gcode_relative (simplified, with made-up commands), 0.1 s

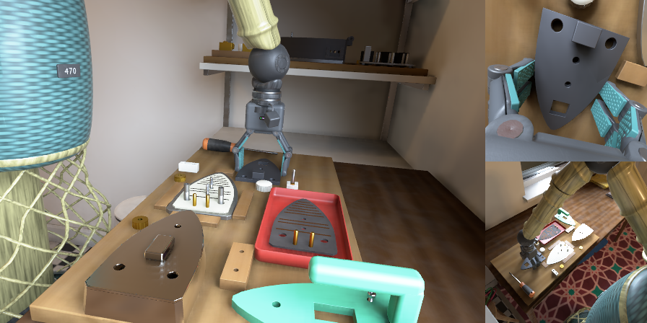R 613 120 30, 1 0 -100, -99 -17 -1, 90. Camera 798 -593 280, -29 90 -31, 94 32 5

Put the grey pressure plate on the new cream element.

G91 G1 X-1.2 Y-2.5 Z8.0 A0.0 B0.0 C0.0 S80.8
